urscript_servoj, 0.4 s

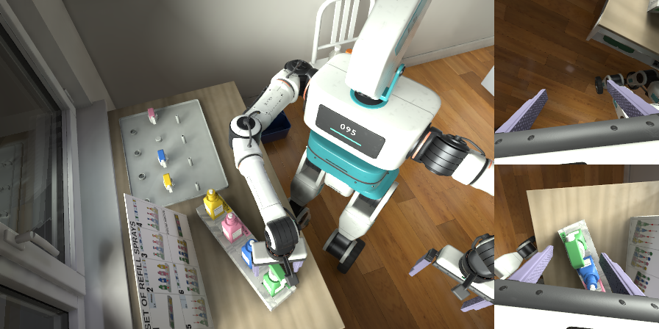R joints 97 -4 -91 56 -83 92 -166, 524 49 223, 0 0 -100, 72 -69 0, 100. L joints 121 94 -103 126 -81 106 -147, 300 410 253, 0 0 -100, 0 -100 0, 128. Torso joints 346. Base. Camera 779 185 1168, -42 -37 -83, -64 76 -2
servoj([1.6919, -0.0699, -1.5943, 0.9721, -1.4541, 1.6141, -2.9055]) # right
rq_move(56) # right
servoj([2.1187, 1.6450, -1.7913, 2.1996, -1.4059, 1.8559, -2.5584]) # left
rq_move(0) # left
set_torso([0.346])
set_base([0.000, 0.000, 0.0000])

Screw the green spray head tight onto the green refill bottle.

servoj([1.6933, -0.0708, -1.5942, 0.9712, -1.4535, 1.6152, -2.9051]) # right
rq_move(133) # right
set_base([0.000, 0.000, -0.0004])
